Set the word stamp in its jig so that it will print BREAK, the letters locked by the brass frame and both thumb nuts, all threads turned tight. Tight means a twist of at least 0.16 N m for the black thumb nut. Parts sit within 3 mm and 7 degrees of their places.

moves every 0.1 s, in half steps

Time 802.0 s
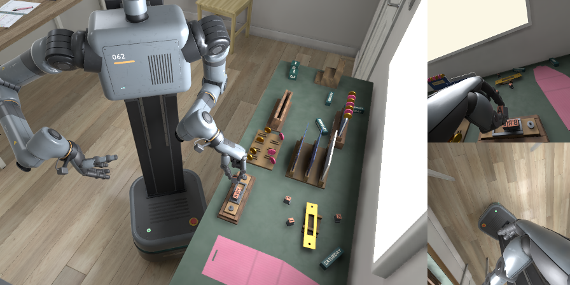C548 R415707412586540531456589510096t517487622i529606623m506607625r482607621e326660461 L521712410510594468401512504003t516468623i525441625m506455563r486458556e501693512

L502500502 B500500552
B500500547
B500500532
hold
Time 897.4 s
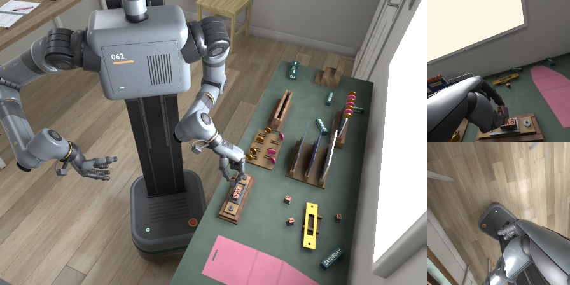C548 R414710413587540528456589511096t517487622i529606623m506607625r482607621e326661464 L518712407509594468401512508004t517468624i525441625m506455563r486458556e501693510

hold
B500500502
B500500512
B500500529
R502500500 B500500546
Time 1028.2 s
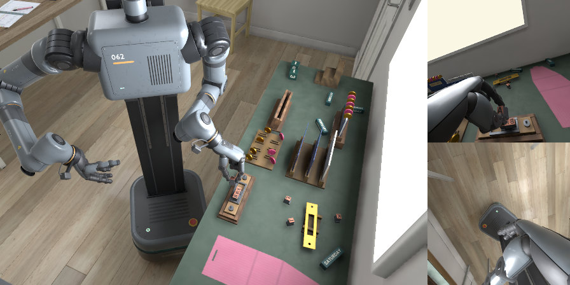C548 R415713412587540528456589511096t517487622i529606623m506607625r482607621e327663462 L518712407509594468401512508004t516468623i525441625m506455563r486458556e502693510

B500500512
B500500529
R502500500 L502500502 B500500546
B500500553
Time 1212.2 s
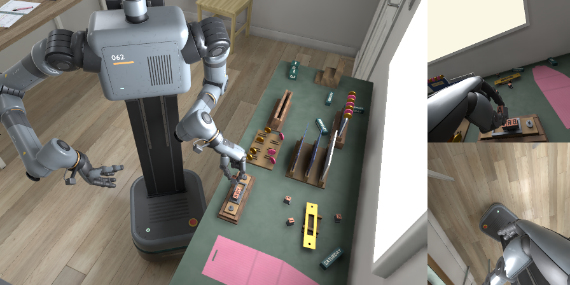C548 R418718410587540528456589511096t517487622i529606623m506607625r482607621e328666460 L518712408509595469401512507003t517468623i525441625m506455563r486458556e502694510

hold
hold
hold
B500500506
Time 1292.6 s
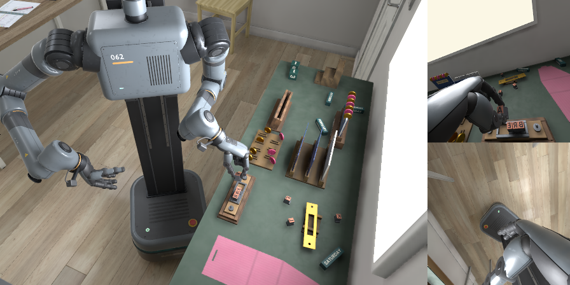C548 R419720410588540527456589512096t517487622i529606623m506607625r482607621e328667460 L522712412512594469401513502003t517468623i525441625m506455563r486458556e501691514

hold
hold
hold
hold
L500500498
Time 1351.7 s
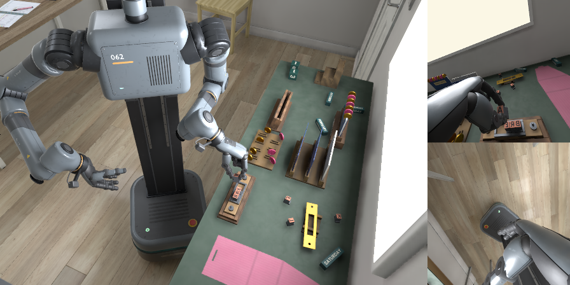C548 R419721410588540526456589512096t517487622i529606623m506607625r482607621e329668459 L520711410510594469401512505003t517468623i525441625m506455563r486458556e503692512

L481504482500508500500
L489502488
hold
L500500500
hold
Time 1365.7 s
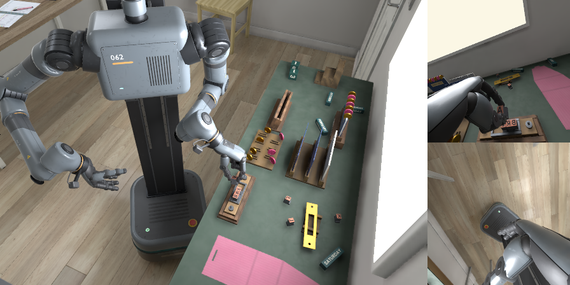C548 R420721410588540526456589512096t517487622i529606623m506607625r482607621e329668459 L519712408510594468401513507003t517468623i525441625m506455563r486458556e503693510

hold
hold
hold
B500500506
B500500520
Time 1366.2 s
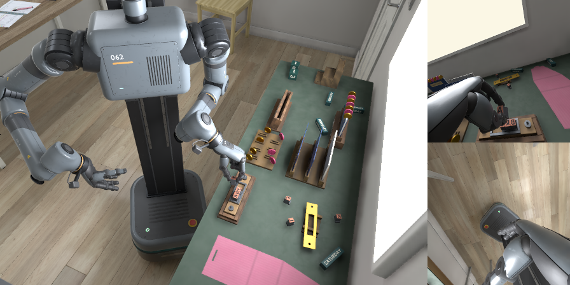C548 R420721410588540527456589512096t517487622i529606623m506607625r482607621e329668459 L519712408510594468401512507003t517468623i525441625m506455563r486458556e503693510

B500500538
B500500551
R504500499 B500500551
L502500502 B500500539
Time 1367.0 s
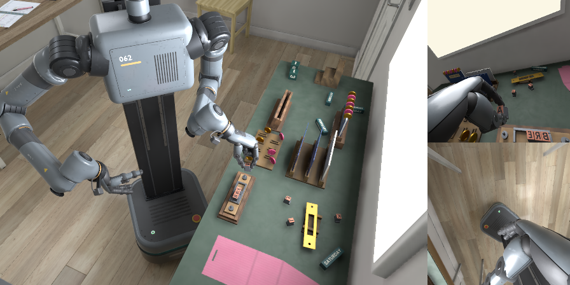C548 R433721407582540541455589504096t517487622i529606623m506607625r482607621e335668440 L531712422515594470401512490003t517468623i525441625m506455563r486458556e498693520

hold
hold
hold
hold
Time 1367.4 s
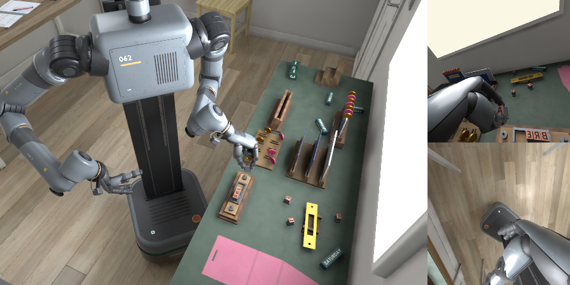C548 R433721407582540541455589504096t517487622i529606623m506607625r482607621e335668440 L530712422515594470401512491003t517468623i525441625m506455563r486458556e498693520

L507498511500496500500
L513496520500494500500
L514498525500494500500
L514502524500492498500
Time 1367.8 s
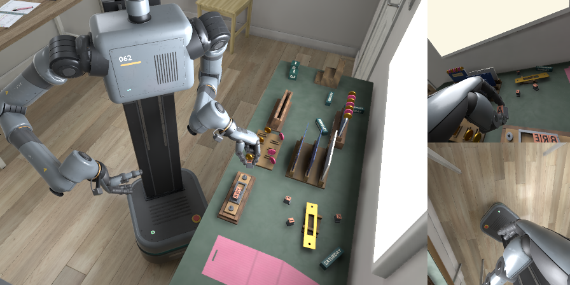C548 R433721407582540541455589504096t517487622i529606623m506607625r482607621e335668440 L533711426516594471402512486003t517468623i525441625m506455563r486458556e497692523

L509502514
hold
L500500500
hold
B500500498
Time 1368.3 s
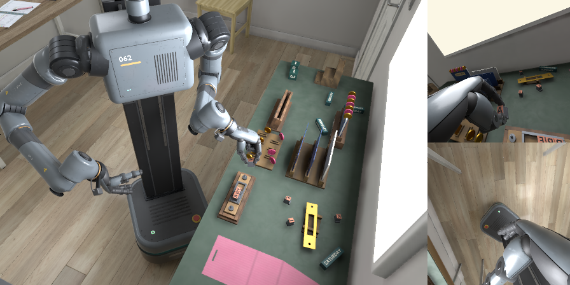C548 R433721407582540541455589504096t517487622i529606623m506607625r482607621e335668440 L534712427517594471402513485003t517468623i525441625m506455563r486458556e497691524

B500500488
B500500471
R498500500 B500500454
L498500498 B500500447
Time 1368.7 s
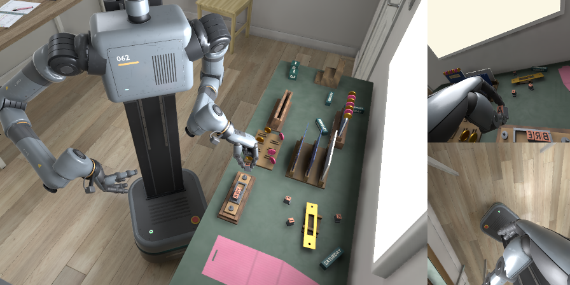C548 R427721408585540535455589508096t517487622i529606623m506607625r482607621e332668449 L529712420515594470401513492003t517468623i525441625m506455563r486458556e499691520

B500500453
B500500469
L502500502 B500500488
R504500499
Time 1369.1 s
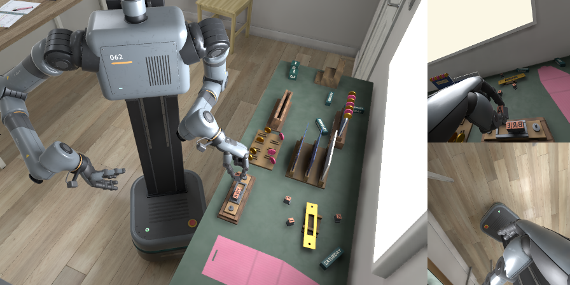C548 R419721410588540526456589512096t517487622i529606623m506607625r482607621e329668460 L522712411512594469401513503003t517468623i525441625m506455563r486458556e503691513

hold
hold
hold
hold
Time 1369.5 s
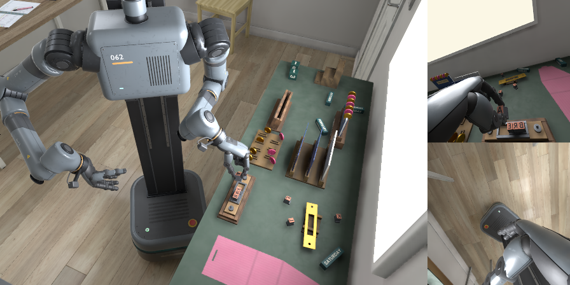C548 R419721410588540526456589512096t517487622i529606623m506607625r482607621e329668460 L522712412512594469401513502003t517468623i525441625m506455563r486458556e503691514

hold
L508498488500498502500
L515496476
L516500472500496500500
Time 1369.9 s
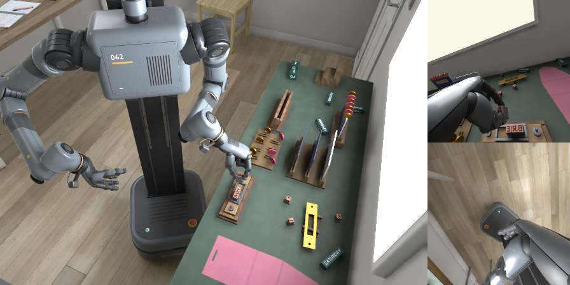C548 R420721410588540526456589512096t517487622i529606623m506607625r482607621e329668460 L524711409511594469401512501003t517468623i525441625m506455563r486458556e502693511

L517502474e517512467
L509502484e520506481
Le509502494
hold
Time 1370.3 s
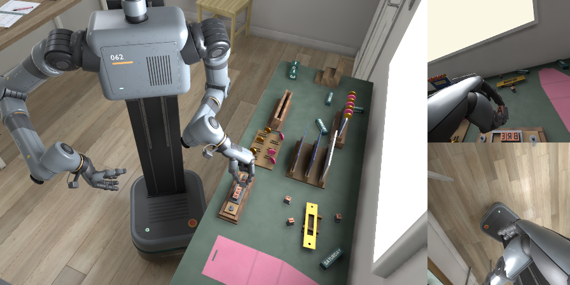C548 R420721410588540526456589512096t517487622i529606623m506607625r482607621e329668460 L526712406512594469401513500003t517468623i525441625m506455563r486458556e505695506

hold
L500500500 B499500500
B490500500
Lt503484495 B476500500
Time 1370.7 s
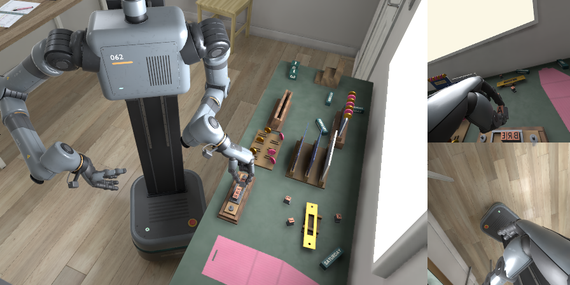C548 R419722411588540526456589513096t517487622i529606623m506607625r482607621e329668461 L526712406512594469401513500003t517468623i525441625m506455563r486458556e505695508

B464500500
B461500500
B469500500
B485500500
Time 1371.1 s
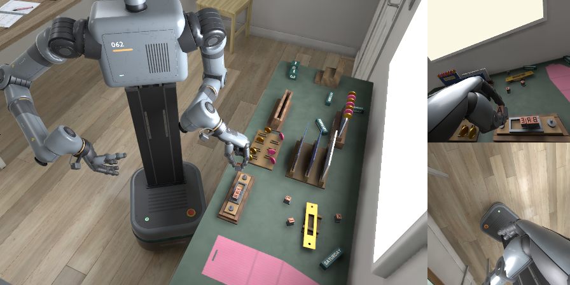C548 R416721428588540526456589512096t517487622i529606623m506607625r482607621e326668476 L523711424512594468401513500003t516468623i525441625m506455563r486458556e502695523

hold
hold
hold
hold
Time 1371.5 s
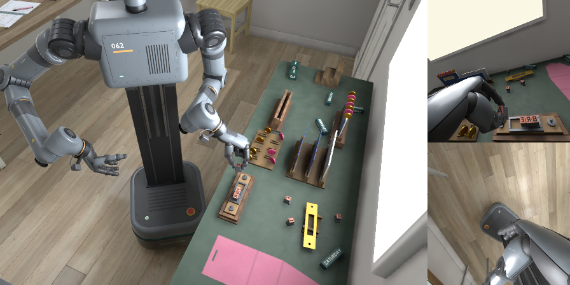C548 R416722426588540526456589513096t517487622i529606623m506607625r482607621e326668477 L523712422512594469401513500003t516468623i525441625m506455563r486458556e502695523

L500496508
hold
hold
hold
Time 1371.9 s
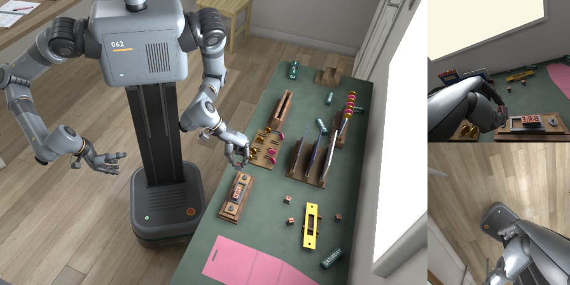C548 R416721427588540526456589512096t517487622i529606623m506607625r482607621e326668477 L523712423512594469401513500003t516468623i525441625m506455563r486458556e502695523

hold
L501496512
L501496522500498500500
L500498527
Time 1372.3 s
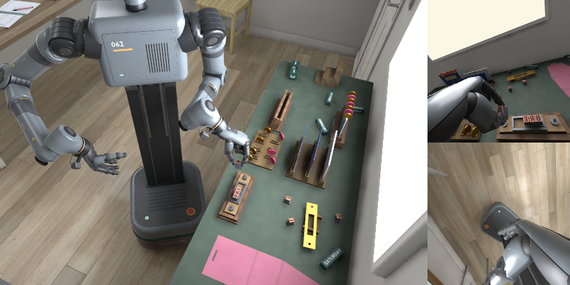C548 R416721427588540526456589512096t517487622i529606623m506607625r482607621e326668477 L523711425512594469401513499003t516468623i525441625m506455563r486458556e501694525

L500502525500498498500
L501502514
hold
L500500502
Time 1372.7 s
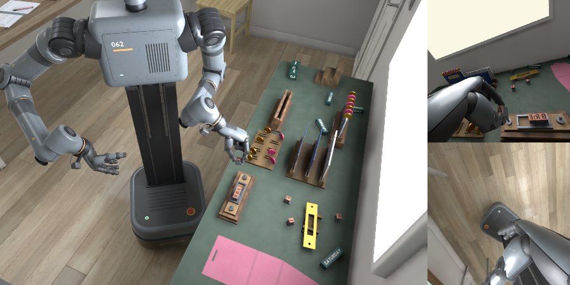C548 R416721427588540526456589512096t517487622i529606623m506607625r482607621e326668477 L523711428513594469401513498003t516468623i525441625m506455563r486458556e501692529

hold
B501500500
B510500500
B525500500
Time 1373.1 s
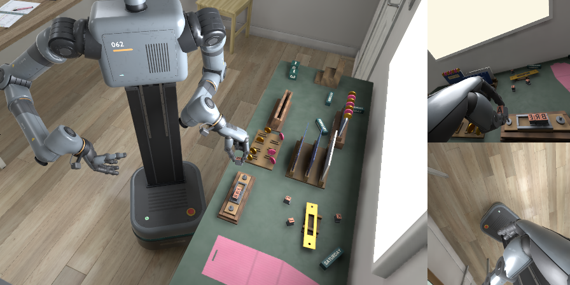C548 R416721426588540526456589512096t517487622i529606623m506607625r482607621e326668475 L523711428513594468401514498003t516468623i525441625m506455563r486458556e501692528

B536500500
B538500500
B531500500
B515500500
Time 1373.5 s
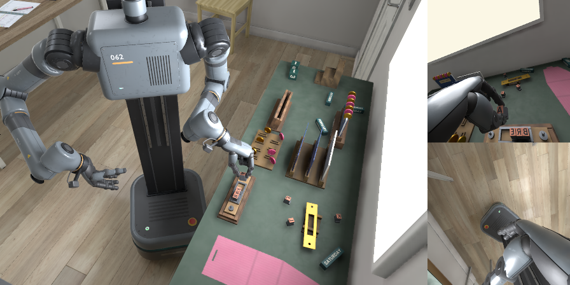C548 R420722409588540526456589513096t517487622i529606623m506607625r482607621e329668460 L526712410513594470401513498003t516468623i525441625m506455563r486458556e504692513

hold
hold
hold
hold
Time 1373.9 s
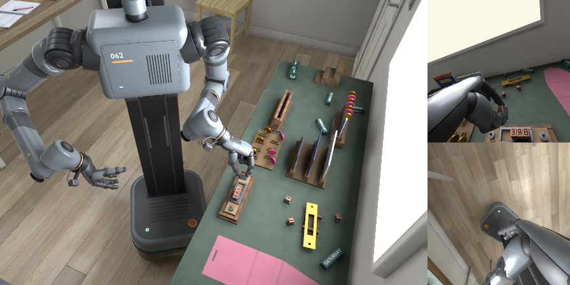C548 R419721411588540526456589512096t517487622i529606623m506607625r482607621e329668460 L526711413513594468401514498003t516468623i525441625m506455563r486458556e504692512

hold
hold
hold
L489496496500504500500
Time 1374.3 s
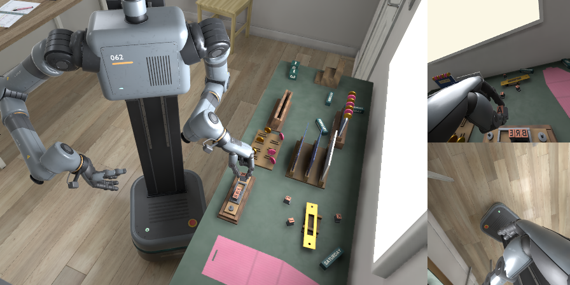C548 R419721410588540526456589512096t517487622i529606623m506607625r482607621e329668460 L526712411513594469401514498003t516468623i525441625m506455563r486458556e504692512

L476496485502508502500
L472500478500510502500
L473502480498510500500
L484502491
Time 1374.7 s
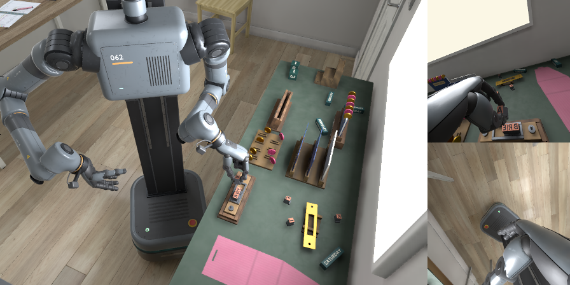C548 R419722410588540526456589512096t517487622i529606623m506607625r482607621e329668460 L521711408511594468401513505003t516468623i525441625m506455563r486458556e504693510

hold
L500500500500502502500
hold
L500500500500500500500
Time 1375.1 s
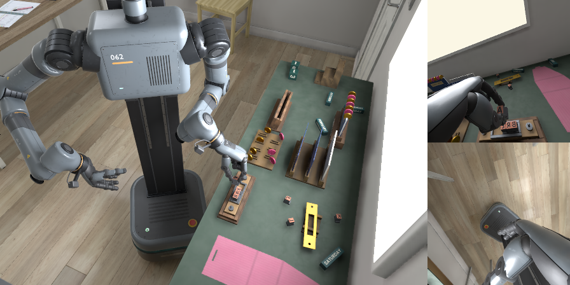C548 R419721410588540526456589512096t517487622i529606623m506607625r482607621e329668460 L520712407510594468401512506003t516468623i525441625m506455563r486458556e504693510

B500500501
B500500511
B500500529
R502500500 B500500547
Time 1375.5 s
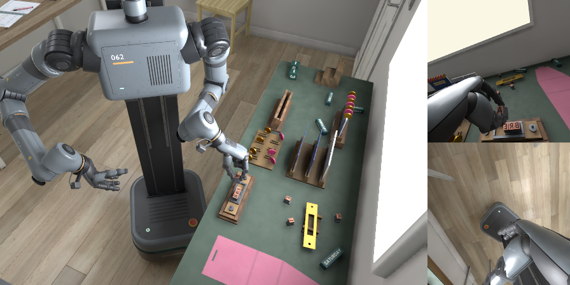C548 R422721409587540529456589511096t517487622i529606623m506607625r482607621e330668456 L522711410511594469401513503003t516468623i525441625m506455563r486458556e503693512

L504502501 B500500553
Lt505484495 B500500547
B500500532
L498498500
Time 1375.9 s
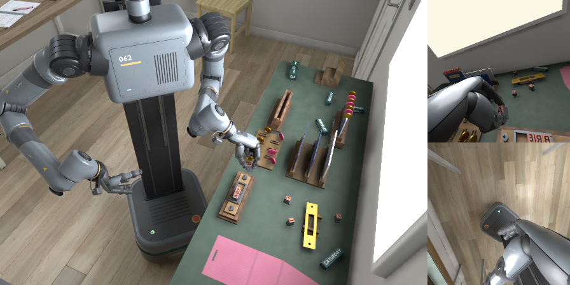C548 R433721407582540541455589504096t517487622i529606623m506607625r482607621e335668440 L533712423515594470401512489003t517468623i525441625m506455563r486458556e499693521

L496498499
hold
L500500498
hold
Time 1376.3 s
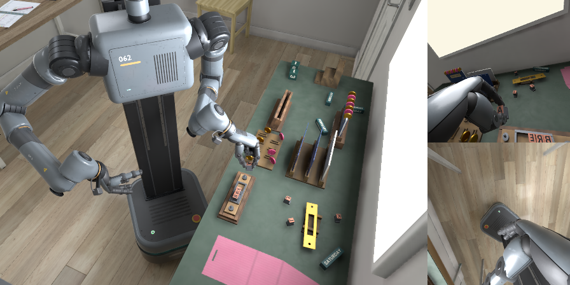C548 R433721407582540541455589504096t517487622i529606623m506607625r482607621e335668441 L532711422515594470401513489003t517468623i525441625m506455563r486458556e499693520

hold
hold
L500500502
L504498509500498500500
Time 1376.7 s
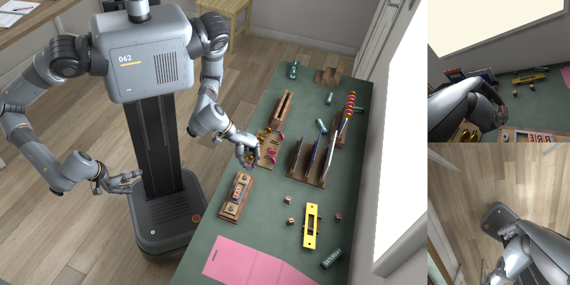C548 R433721407582540541455589504096t517487622i529606623m506607625r482607621e335668441 L532712423515594470401513489003t517468623i525441625m506455563r486458556e499693520

L508496519502494502500
L512500524502492500500
L511502522500494498500
L505502513
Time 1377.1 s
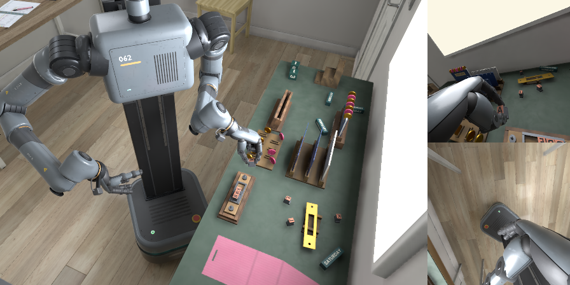C548 R433721407582540541455589504096t517487622i529606623m506607625r482607621e335668441 L534711427517594472402513484003t517468623i525441625m506455563r486458556e498692523

hold
L500500500
hold
B500500498
B500500488
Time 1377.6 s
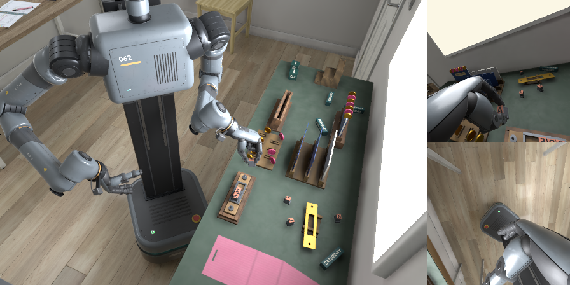C548 R433721407582540541455589505096t517487622i529606623m506607625r482607621e335668441 L534712427517594472402513485003t517468623i525441625m506455563r486458556e498691524

B500500471
R498500500 B500500454
L498500498 B500500447
B500500453
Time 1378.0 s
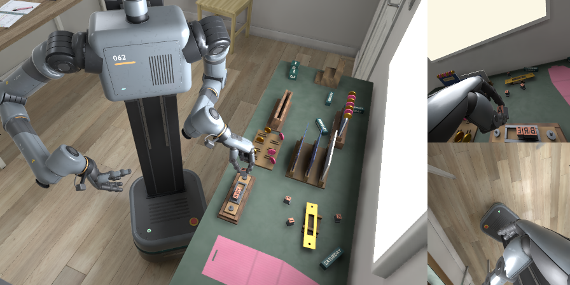C548 R422721409587540529456589511096t517487622i529606623m506607625r482607621e330668454 L526712415513594469401513498003t517468623i525441625m506455563r486458556e502691517

B500500469
B500500488
R504500499 L504500501
hold
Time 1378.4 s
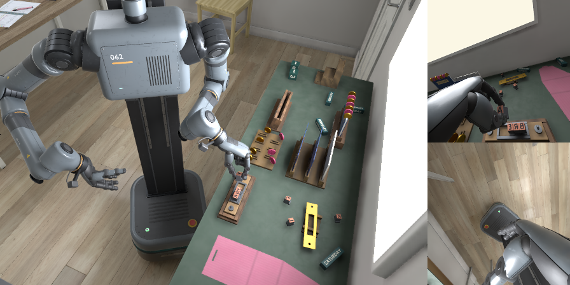C548 R419721410588540526456589512096t517487622i529606623m506607625r482607621e329668460 L523712412512594469401513502003t517468623i525441625m506455563r486458556e504691513

hold
hold
hold
hold
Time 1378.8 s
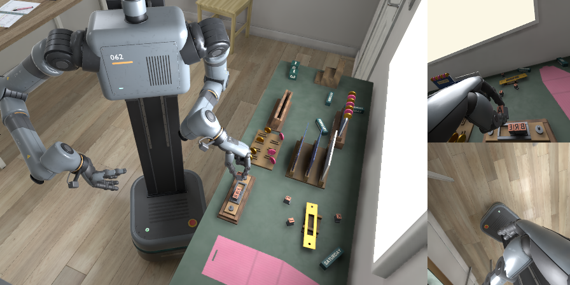C548 R419722410588540526456589512096t517487622i529606623m506607625r482607621e329669460 L523712412512594469401513502003t517468623i525441625m506455563r486458556e504691514

L492498492500504500500
L482498484500506502500
L479500478500508502500
L479502480500508500500t503484495
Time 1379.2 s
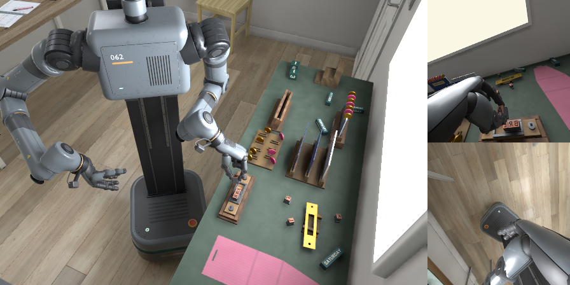C548 R419722410588540526456589512096t517487622i529606623m506607625r482607621e329669460 L520712408510595469401512506003t517468623i525441625m506455563r486458556e503693511

L487502489
L497500497498502500500
L500500500
hold
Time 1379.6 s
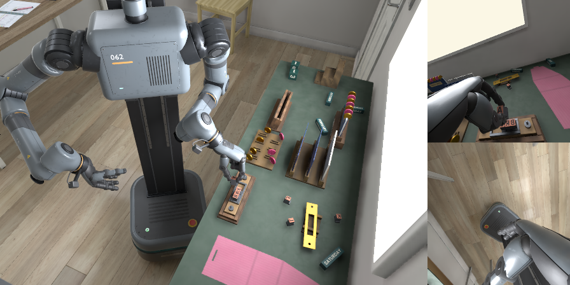C548 R420721410588540526456589512096t517487622i529606623m506607625r482607621e329669460 L518712407509594468401512508003t516468623i525441625m506455563r486458556e503693510

B500500501
B500500511
B500500529
R502500500 L502500502 B500500546
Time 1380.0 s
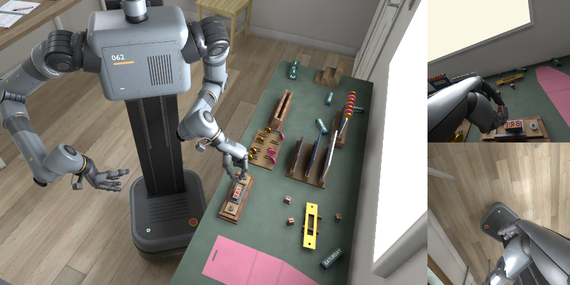C548 R423722409587540531456589510096t517487622i529606623m506607625r482607621e330668456 L522712412511594468401512503003t516468623i525441625m506455563r486458556e502693512

B500500553
B500500547
B500500531
B500500512
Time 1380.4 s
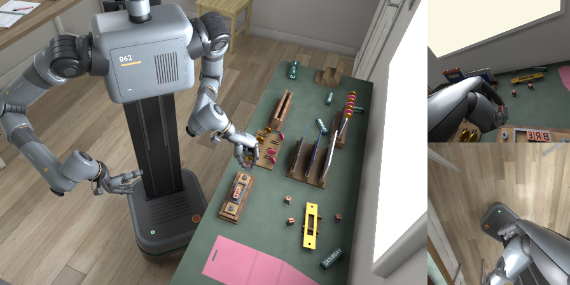C548 R433722407582540541455589504096t517487622i529606623m506607625r482607621e335669440 L531712423515594470401512490003t516468623i525441625m506455563r486458556e498693521

R496500501
L498500498
hold
hold
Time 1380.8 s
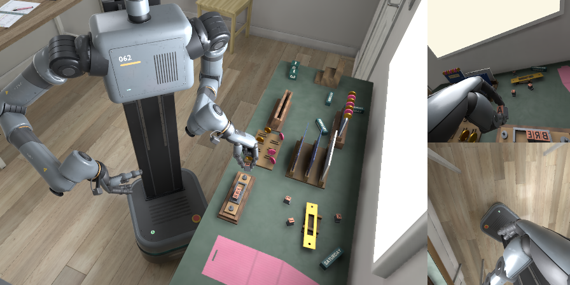C548 R433722407582540541455589504096t517487622i529606623m506607625r482607621e335668441 L531712422515594470401512491003t516468623i525441625m506455563r486458556e498693521

hold
hold
L506498509502496500500
L511496520502494500500
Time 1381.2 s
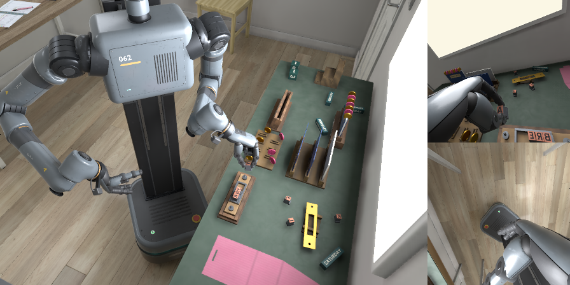C548 R433722407582540541455589505096t517487622i529606623m506607625r482607621e335668441 L531712423515594471401513489003t516468623i525441625m506455563r486458556e498693521

L514498525500492500500
L516502523500492498500
L509502514
hold
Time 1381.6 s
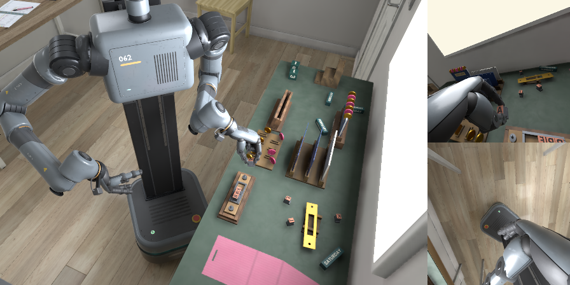C548 R433722407582540541455589504096t517487622i529606623m506607625r482607621e335668441 L534712427517594471402513485003t516468623i525441625m506455563r486458556e497691524

L500500500
hold
B500500499
B500500489
B500500471
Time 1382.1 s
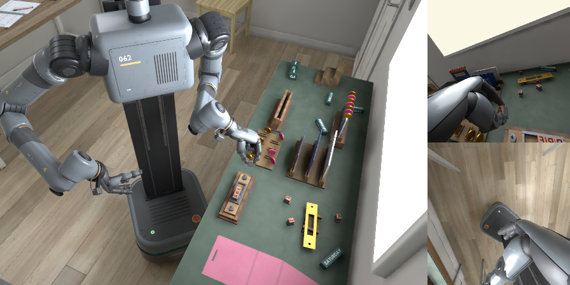C548 R432722407582540540455589505096t517487622i529606623m506607625r482607621e335668442 L533712427517594471402513486003t516468623i525441625m506455563r486458556e497691524

R498500500 B500500454
L498500498 B500500447
B500500452
B500500467
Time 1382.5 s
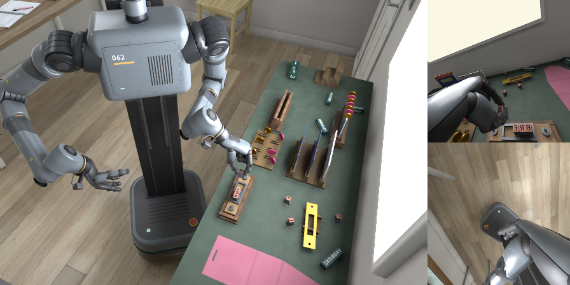C548 R421722410587540528456589511096t517487622i529606623m506607625r482607621e329668458 L524712414513594469401513500003t516468623i525441625m506455563r486458556e502691515

B500500487
R504500499 L502500502
L502500502
hold
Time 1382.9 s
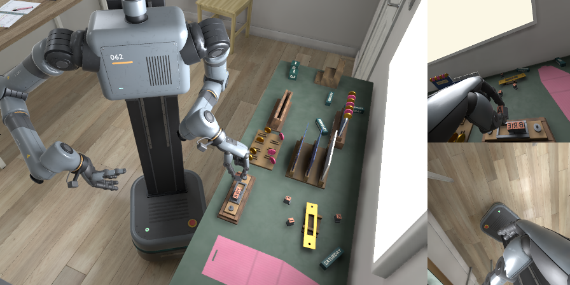C548 R419722410588540526456589512096t517487622i529606623m506607625r482607621e329668460 L522712412512594469401513503003t516468623i525441625m506455563r486458556e503691514

hold
hold
hold
L508498488500498502500
